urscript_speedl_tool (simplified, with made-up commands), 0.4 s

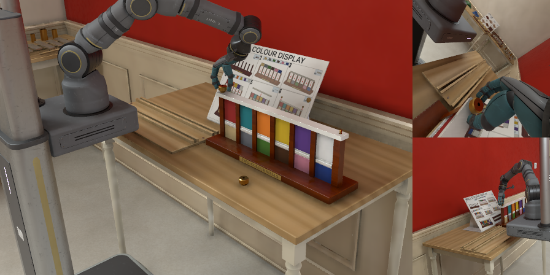R 31 490 1476, 1 100 0, -68 0 73, 35, tips 12 16 104, 20 64 105, 6 64 105. Base. Camera 1461, -2 41 91, 100 5 0

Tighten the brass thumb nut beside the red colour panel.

speedl(in_tool([0.000, 0.000, 0.001, 0.00, 0.00, -0.51]), a=5)
rq_move(143)
set_thumb([0.000, 0.000, 0.000])
set_index([0.000, 0.000, 0.000])
set_middle([0.000, 0.000, 0.000])
set_base([0.000, 0.000, 0.000])
